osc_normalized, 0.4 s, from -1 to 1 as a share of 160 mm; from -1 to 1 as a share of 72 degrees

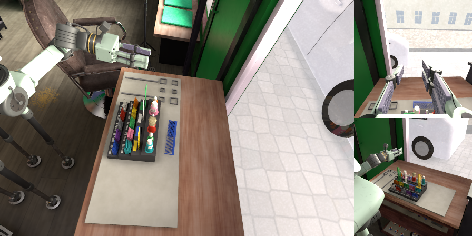R 704 116 359, 100 -4 -8, -4 -100 1, 43. Base. Camera 767 -429 798, 11 57 -81, 99 4 16

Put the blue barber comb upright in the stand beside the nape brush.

[0.217, -0.310, -0.169, 0.075, 0.336, -0.223, 0.23, 0.000, 0.000, 0.000]
